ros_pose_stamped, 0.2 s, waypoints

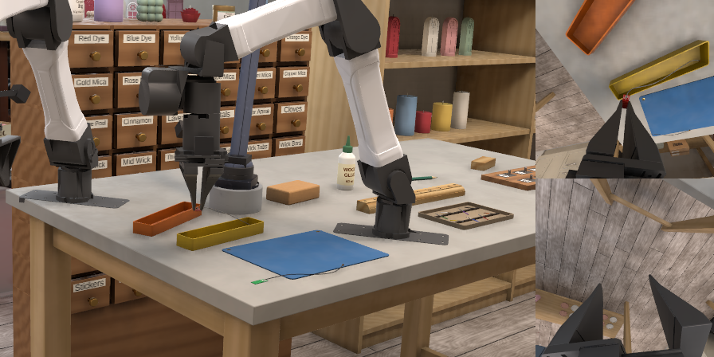R 400 -296 115, -4 0 -100, 3 100 0, 75. L 257 1 71, 11 5 -99, -37 93 1, 9. Camera 1592 392 432, -95 -20 -22, -22 98 5
right_pose: {position: {x: 0.3995, y: -0.2959, z: 0.1154}, orientation: {x: -0.016, y: -1.000, z: -0.002, w: 0.021}}
right_gripper: {position: 0.0750}
left_pose: {position: {x: 0.2568, y: 0.0009, z: 0.0708}, orientation: {x: -0.189, y: 0.980, z: 0.016, w: 0.059}}
left_gripper: {position: 0.0089}

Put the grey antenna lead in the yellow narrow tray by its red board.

left_pose: {position: {x: 0.2604, y: 0.0027, z: 0.0564}, orientation: {x: -0.142, y: 0.986, z: 0.015, w: 0.080}}
left_gripper: {position: 0.0055}
